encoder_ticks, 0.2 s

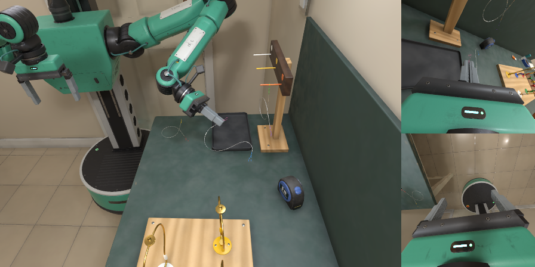R joints 113 5 -85 88 -68 97 -95, 491 100 207, 0 0 -100, 0 -100 0, 110. L joints -22 112 8 125 36 -83 -39, 531 574 98, 51 73 -46, 85 -34 41, 1. Torso joints 466. Camera 1128 528 575, -75 -2 -66, 4 100 -8
3329,2105,1082,3047,1278,3157,970,110,1803,3325,2138,3473,2453,1108,1600,1,466

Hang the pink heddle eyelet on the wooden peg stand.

3329,2105,1082,3047,1278,3157,970,110,1868,3296,2061,3504,2320,1115,1589,5,466
